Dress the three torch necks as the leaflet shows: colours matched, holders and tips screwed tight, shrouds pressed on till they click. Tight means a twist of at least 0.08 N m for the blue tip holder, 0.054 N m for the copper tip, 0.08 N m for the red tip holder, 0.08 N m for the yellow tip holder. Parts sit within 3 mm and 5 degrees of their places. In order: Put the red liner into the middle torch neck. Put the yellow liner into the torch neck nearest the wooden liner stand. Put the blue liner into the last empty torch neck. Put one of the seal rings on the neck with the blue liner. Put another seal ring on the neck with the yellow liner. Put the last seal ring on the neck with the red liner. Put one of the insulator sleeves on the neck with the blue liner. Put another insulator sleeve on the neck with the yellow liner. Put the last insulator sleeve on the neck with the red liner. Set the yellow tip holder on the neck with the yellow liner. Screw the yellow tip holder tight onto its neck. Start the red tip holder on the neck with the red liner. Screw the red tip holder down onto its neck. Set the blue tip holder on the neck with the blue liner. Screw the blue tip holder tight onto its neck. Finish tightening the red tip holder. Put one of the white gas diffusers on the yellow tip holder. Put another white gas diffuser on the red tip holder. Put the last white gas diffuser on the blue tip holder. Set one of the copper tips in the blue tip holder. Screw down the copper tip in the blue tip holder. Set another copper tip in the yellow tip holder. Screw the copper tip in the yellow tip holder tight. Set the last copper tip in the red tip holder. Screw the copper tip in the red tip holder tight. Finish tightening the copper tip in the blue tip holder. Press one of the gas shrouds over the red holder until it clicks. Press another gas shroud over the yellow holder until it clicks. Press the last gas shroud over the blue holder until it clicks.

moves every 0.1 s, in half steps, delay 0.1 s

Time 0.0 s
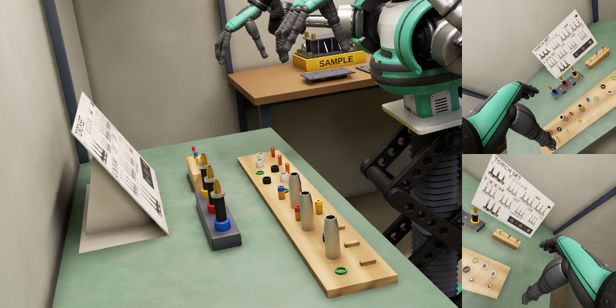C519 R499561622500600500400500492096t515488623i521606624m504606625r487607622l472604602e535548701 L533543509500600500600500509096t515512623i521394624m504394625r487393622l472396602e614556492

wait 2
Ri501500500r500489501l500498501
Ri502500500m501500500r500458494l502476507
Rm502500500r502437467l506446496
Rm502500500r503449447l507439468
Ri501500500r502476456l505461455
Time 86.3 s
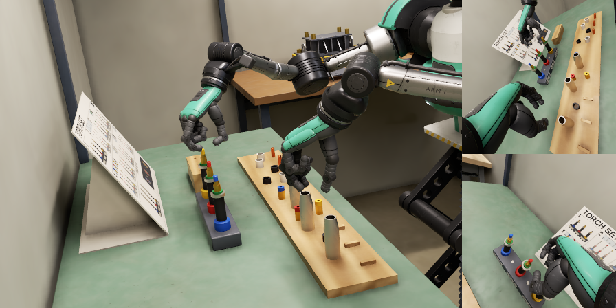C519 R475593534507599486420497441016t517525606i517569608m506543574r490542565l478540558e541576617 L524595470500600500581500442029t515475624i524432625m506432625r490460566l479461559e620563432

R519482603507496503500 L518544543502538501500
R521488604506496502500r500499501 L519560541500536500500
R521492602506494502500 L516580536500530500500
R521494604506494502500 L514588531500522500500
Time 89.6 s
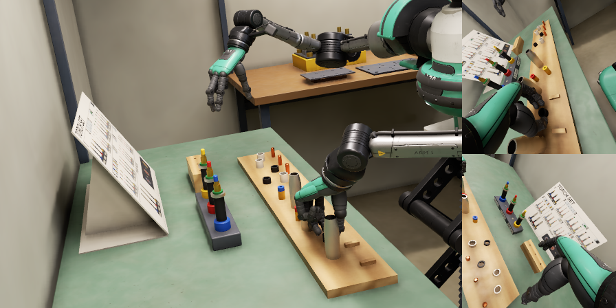C519 R489586604500600500426500433096t516488623i524606624m506606625r490540566l479539559e566572667 L530626485500600500554500416024t515473624i524434625m506433625r490460565l479461559e618572434

L500504500t500497500i500505500m500505500
Lt500495500i500506500m500505500
Li500505500m500505500
Lt499500500i500506500m500505500
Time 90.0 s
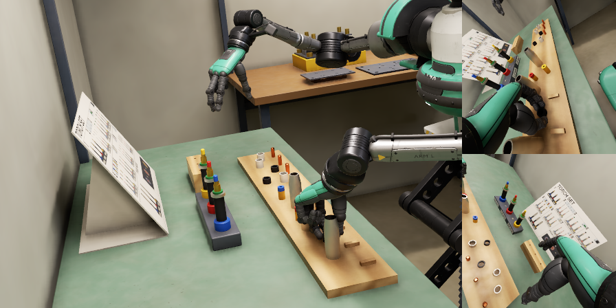C519 R489586604500600500426500433096t516488623i524606624m506606625r490540566l479539559e566572667 L530627485500600500554500416017t515471624i524439626m506439625r490460566l478461559e618572434

Lt500497499i499502499m500501499
Lt500492497i499503498m500502498r500499498l501500498
Lt501488497r500500497
Li500503499m500503499l501500497
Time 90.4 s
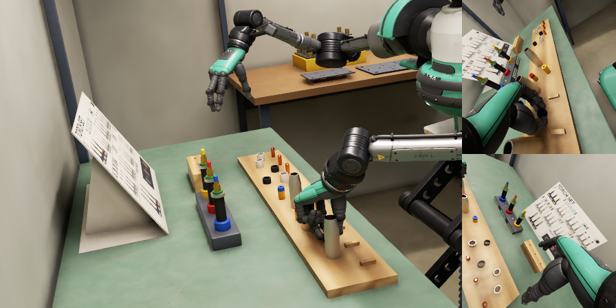C519 R489586604500600500426500433096t516488623i524606624m506606625r490540566l479539559e566572667 L530627485500600500554500416016t515471624i524441625m506440625r490460566l479461559e618572434

L500498500t501491498i499504499r500500497
L500486500m500504498r500500497l501500497
L500468500i499505499r500500497e499484497
R502498501 L497440501
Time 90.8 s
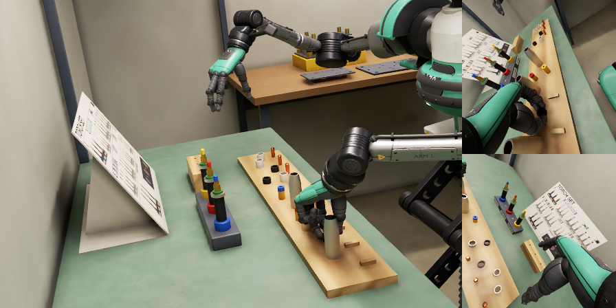C519 R489586604500600500426500433096t516488623i524606624m506606625r490540566l479539559e566572667 L530626485500600500554500416014t515469624i524440625m506439625r490460562l479461556e618572434

L492418503t501492498r500499497l500500498
L483408506
L470408510500498500500
L456418515500496500500r500499498l500499498
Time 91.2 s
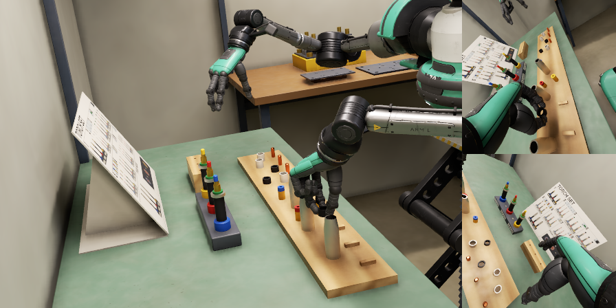C519 R489586604500600500426500433096t516488623i524606624m506606625r490540566l479539559e567571667 L528611486500600500554500416014t515469624i524441626m507440625r490460559l479461553e616568433

L443430521500496500500
L431444525500496500500e425490529
L420458530500496500500r499499499l500499499e419488538
L413468531500496500500e417486545
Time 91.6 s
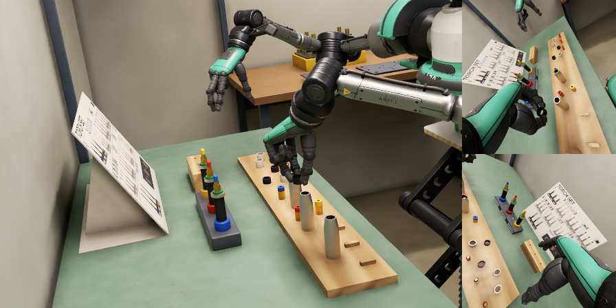C519 R489586604500600500426500433096t516488623i524606624m506606625r490540566l479539559e567571667 L517596489500600500556500417014t515469624i524441626m507440625r490459557l479460551e603567438

L408474534500496500500
L406478533499494502500
L406482535
L411496533499496502500
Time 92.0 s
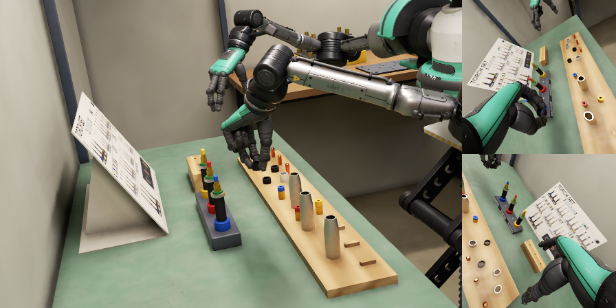C519 R489586604500600500426500433096t516488623i524606624m506606625r490540566l479539559e567571667 L498590496501600501559500419014t515469624i524441626m507440625r490458556l478459551e585564449

L420510530499496502500
L441520520
L461524513
L479518505
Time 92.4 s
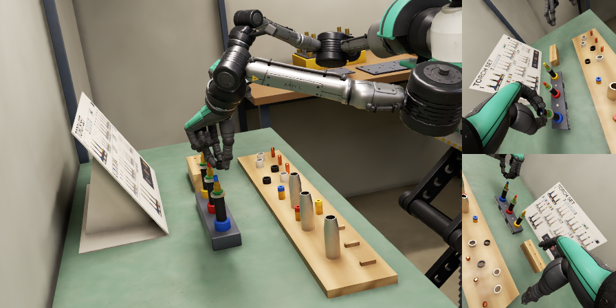C519 R489586604500600500426500433096t516488623i524606624m506606625r490540566l479539559e567571667 L482591502501600501560500420014t515469624i524441626m507440625r490458556l478459551e573561464

hold
hold
Lt502492498i499505498r500499499l500499500
hold
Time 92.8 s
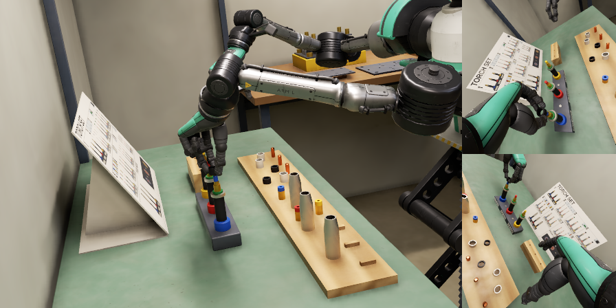C519 R489586604500600500426500433096t516488623i524606624m506606625r490540566l479539559e567571667 L479593503500600501561500420014t515469624i524441626m507440625r490458556l478459551e571562466

R500500500
hold
L500500500
L500502500
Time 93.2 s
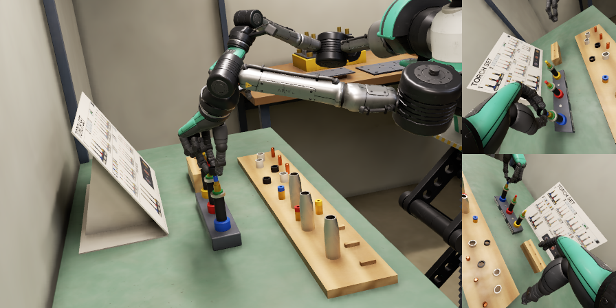C519 R489586604500600500426500433096t516488623i524606624m506606625r490540566l479539559e567571667 L479593503500600501561501420014t516469624i524441625m507440625r490457556l478458551e571562466

L502506501503500497500
L502510501506500496500
L502516501
L502518501
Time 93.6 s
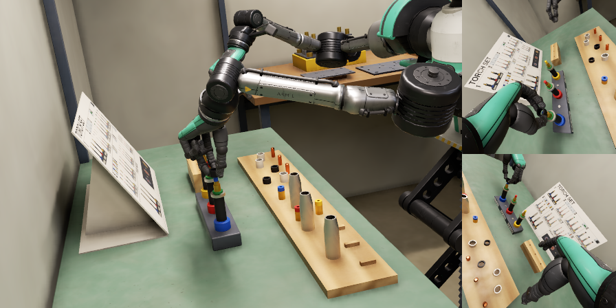C519 R489586604500600500426500433096t516488623i524606624m506606625r490540566l479539559e567571667 L479595503502600503561501421014t516469624i524441625m507440625r490457556l478458551e571562466

L500516500
L500514500
L500512500
L502508501501494498500
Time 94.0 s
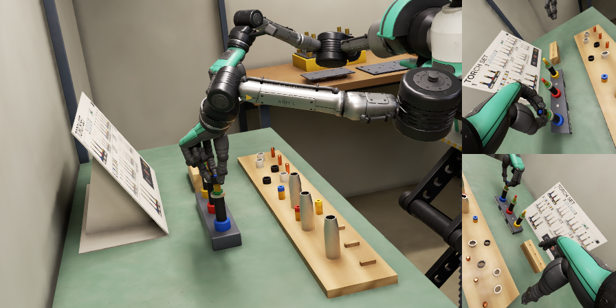C519 R489586604500600500426500433096t516488623i524606624m506606625r490540566l479539559e567571667 L479599503502600503561502420014t516469624i524441625m507440625r490457556l478458551e571564466

L503506499500468500500
L503504499500438500500e531500452
L503502499500424500500
L502498501500420500500
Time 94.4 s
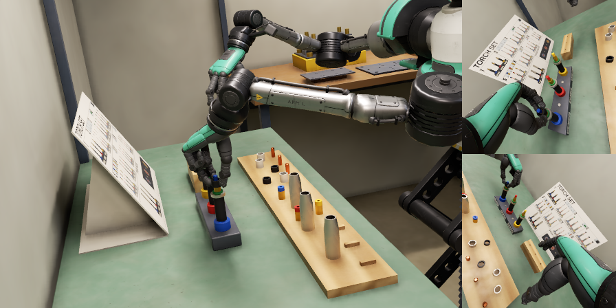C519 R489586604500600500426500433096t516488623i524606624m506606625r490540566l479539559e567572667 L479600503501600504581501442014t516469624i524441625m507440625r490457556l478458551e575565461

L502500501500420500500
L502500501499424502500
L502502501499452502500
L502502501500482500500
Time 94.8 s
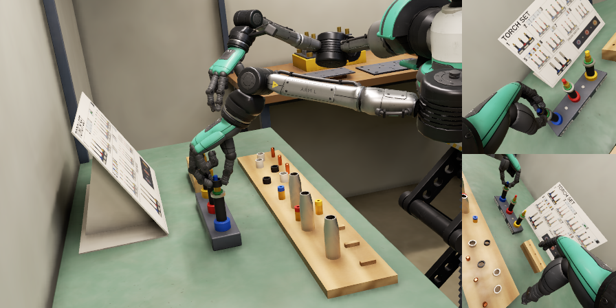C519 R489586604500600500426500433096t516488623i524606624m506606625r490540566l479539559e567572667 L479600503498600504600502492014t516469624i524441625m507440625r490457556l478458551e577563457

L502502501
hold
L502500501500500500500
hold
hold
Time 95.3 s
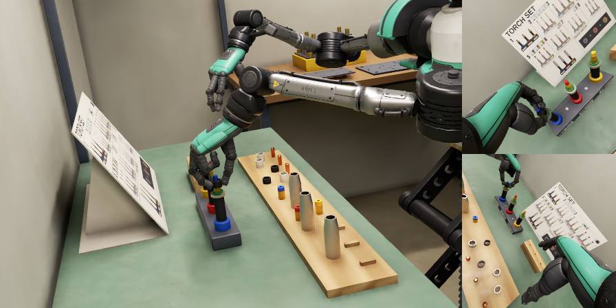C519 R489586604500600500426500433096t516488623i524606624m506606625r490540566l479539559e567572667 L479601503499600504600502495014t516469624i524440625m507440625r490457556l478458551e577563457

L502506501
L502510501
L502512501
L502510501t501494499i499504499m500503500
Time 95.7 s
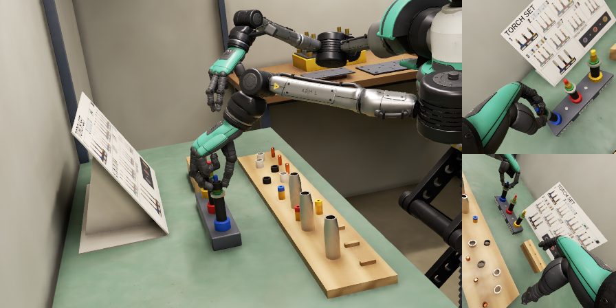C519 R489586604500600500426500433096t516488623i524606624m506606625r490540566l479539559e567572667 L479602503499600504600502495014t515469624i524440625m507440625r490457556l478458551e577564457

L502504501500504500500t500498500i500501500m500501500
L500500500500508500500t500501500i500499500m500500499
Lt500501500i500499500m500499499
Lt500502500i500498500m500498500
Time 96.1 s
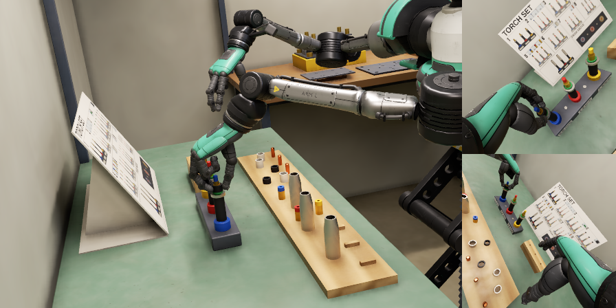C519 R489586604500600500426500433096t516488623i524606624m506606625r490540566l479539559e567572667 L479603503499600504600501492016t515470624i524439626m507439625r490457556l478458551e578564457

Lt500502500i500498500m500497500
Lt500506500i500493500m500494500r500501501l500501501
Lt500504500r500501502
Lr500502506l501502505
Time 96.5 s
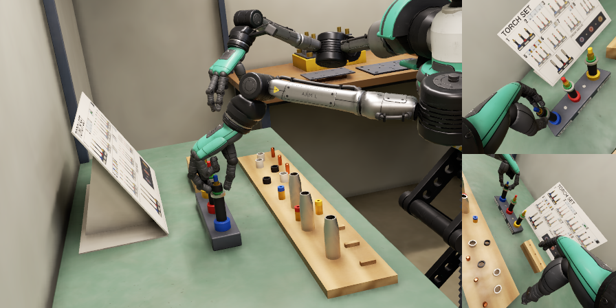C519 R489586604500600500426500433096t516488623i524606624m506606625r490540566l479539559e567572667 L479603503499600504600501492025t515474624i524435626m507434625r490458556l478459551e578564457

Rt499508502i500497501m500497500 L500496500m500498501r500501504l501501503
R506508496500502500500t499513501i500492501m500492500 L500484500l501501506
R514518490500504500500t500516501i500489501m500488500 L502468501r500500502
R527532480500508500500t500512500i500488500m500488500 L503446497l501501504e499472497
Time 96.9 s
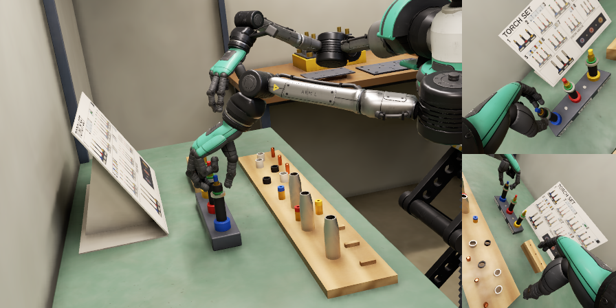C519 R490587603500600500425500433088t515497625i523599626m506601625r490540566l479539559e567572668 L479601503499600504600502492029t515475624i524432626m507431626r490459561l478460556e577564457

R540544468499510502500t500511500i500489500m500488500 L510434491500502500500t500497500i500503500m500503500r500501505
R554554458500512500500t500513500i500489500m500488500 L530440471498506499500t500496499i499503499m500503499r500500503
R561558452500512500500t500513500i500489500m500488500 L551456449498508499500t500498500i500502500m500503500r500500503
R561568452500510500500t500511500i500489500m500488500 L567472431498510499500
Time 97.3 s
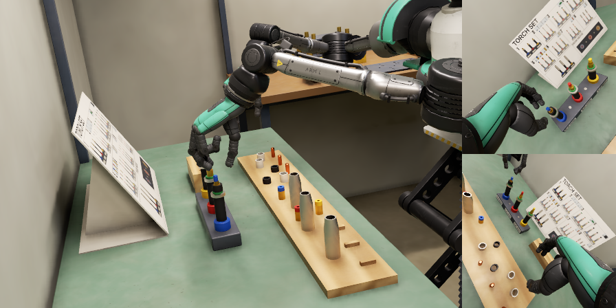C519 R499597596500600500421500439058t515513625i523585626m506585625r490540566l479539559e571573671 L483589500499600503599502489024t515472624i524434625m507434625r490460565l479461559e579559455

R556578455500508500500t500509500i500488500m500488500 L574486423499512497500
R545586466500506500500t500500499i500495500m500495500 L577494422499512497500
R531586473t500503499i500498499m500498499r500500499 L576498424499512497500e584498446
R518568486t500499500i500497500m500498500r500501500 L576500424499512497500e586494453
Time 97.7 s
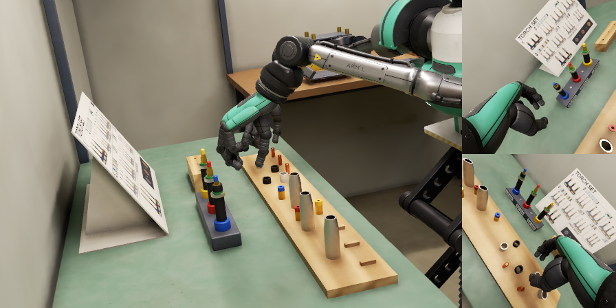C519 R509614588500600500417500444038t515521624i523574626m506574625r490540566l479539559e575576672 L499586484499600502598502481024t515473624i524434626m507434626r490460566l479461559e593559442

R512544492t500502500i500495500m500495500 L576500424499512497500
R505520498t500503500 L573500425498512499500
R503506499t500502500i500499500m500499500 L569500430499510497500
R500500500t500506499i500498499m500498499r500500498l500500499 L553500445499508497500
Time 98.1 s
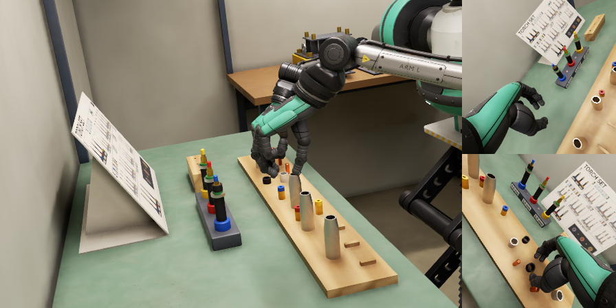C519 R511622586500600500417500443031t515523624i523569625m506569625r490541566l479539559e577578672 L514586469499600500596501473024t515473624i524434626m507435626r490460566l479461559e612558434

Rt500499500i500499500m501500500r500499500l500500501 L535500464499506497500
Rt500502500i500498500m500498500r500500499l501500500 L517502483
Rt500499501i500500501m500500501r500500501l500500501
Rt500502500i500499500m499499500 L500500500500500500500
